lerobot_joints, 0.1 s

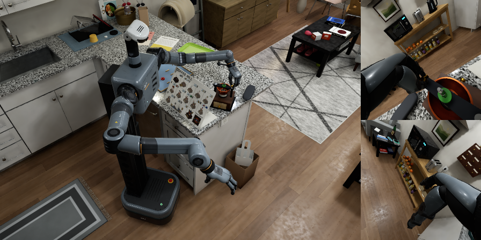R joints 52 93 -52 98 86 -51 20, 628 -446 398, 0 0 -100, 100 7 0, 96, tips 16 -13 122, 29 106 123, 6 107 124, -18 107 121. L joints 12 54 8 70 84 -75 -51, 535 531 189, -2 -12 -99, -83 55 -5, 9, tips 16 -32 124, 25 -61 126, 6 -55 125, -14 -43 56. Torso joints 924. Base. Camera 686 -1133 1494, -23 66 -71, 95 30 -2
{"right_j1.pos": 52.3, "right_j2.pos": 92.7, "right_j3.pos": -52.5, "right_j4.pos": 97.8, "right_j5.pos": 86.0, "right_j6.pos": -50.8, "right_j7.pos": 19.6, "right_grip.pos": 100, "right_thumb_x.pos": 16.5, "right_thumb_y.pos": -12.9, "right_thumb_z.pos": 121.8, "right_index_x.pos": 29.1, "right_index_y.pos": 106.0, "right_index_z.pos": 123.5, "right_middle_x.pos": 5.6, "right_middle_y.pos": 106.8, "right_middle_z.pos": 124.4, "right_ring_x.pos": -18.0, "right_ring_y.pos": 106.9, "right_ring_z.pos": 121.0, "left_j1.pos": 12.2, "left_j2.pos": 53.5, "left_j3.pos": 8.2, "left_j4.pos": 70.4, "left_j5.pos": 83.9, "left_j6.pos": -74.7, "left_j7.pos": -51.4, "left_grip.pos": 10, "left_thumb_x.pos": 16.0, "left_thumb_y.pos": -32.2, "left_thumb_z.pos": 123.8, "left_index_x.pos": 24.7, "left_index_y.pos": -60.9, "left_index_z.pos": 125.5, "left_middle_x.pos": 5.6, "left_middle_y.pos": -54.8, "left_middle_z.pos": 124.6, "left_ring_x.pos": -13.6, "left_ring_y.pos": -42.7, "left_ring_z.pos": 56.1, "t1.pos": 924.0, "forward.pos": 0.0, "left.pos": 0.0, "turn_left.pos": 0.0}

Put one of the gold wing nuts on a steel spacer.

{"right_j1.pos": 52.2, "right_j2.pos": 92.7, "right_j3.pos": -52.5, "right_j4.pos": 97.9, "right_j5.pos": 86.0, "right_j6.pos": -50.8, "right_j7.pos": 19.6, "right_grip.pos": 100, "right_thumb_x.pos": 16.7, "right_thumb_y.pos": -12.4, "right_thumb_z.pos": 122.0, "right_index_x.pos": 29.4, "right_index_y.pos": 106.5, "right_index_z.pos": 123.1, "right_middle_x.pos": 5.6, "right_middle_y.pos": 106.8, "right_middle_z.pos": 124.5, "right_ring_x.pos": -17.6, "right_ring_y.pos": 106.9, "right_ring_z.pos": 121.0, "left_j1.pos": 12.1, "left_j2.pos": 53.5, "left_j3.pos": 8.2, "left_j4.pos": 70.5, "left_j5.pos": 83.9, "left_j6.pos": -74.7, "left_j7.pos": -51.4, "left_grip.pos": 14, "left_thumb_x.pos": 15.9, "left_thumb_y.pos": -29.3, "left_thumb_z.pos": 123.8, "left_index_x.pos": 24.8, "left_index_y.pos": -63.6, "left_index_z.pos": 125.5, "left_middle_x.pos": 5.6, "left_middle_y.pos": -57.8, "left_middle_z.pos": 124.5, "left_ring_x.pos": -13.5, "left_ring_y.pos": -42.7, "left_ring_z.pos": 56.0, "t1.pos": 923.9, "forward.pos": 0.1, "left.pos": 0.0, "turn_left.pos": 0.0}
